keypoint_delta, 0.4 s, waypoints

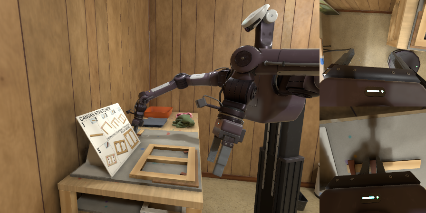R -187 414 1253, -25 97 5, 19 0 98, 18. L 148 232 447, -32 94 -14, 16 19 97, 110. Base. Camera 444, 0 17 99, 100 0 0

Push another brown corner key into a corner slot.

R500352500503501517497501482 L500500500 B500500500
